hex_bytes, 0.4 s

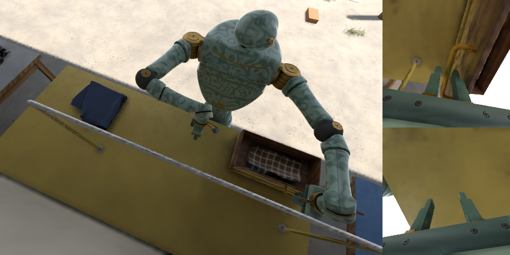R 90 879 346, -3 99 -10, -35 -11 -93, 51. L 495 756 15, 5 99 12, 35 -13 93, 22. Base. Camera 1073, 6 92 40, 100 -6 0

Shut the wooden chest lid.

8008008008008008008A68027FF82A800800800CD0800800800
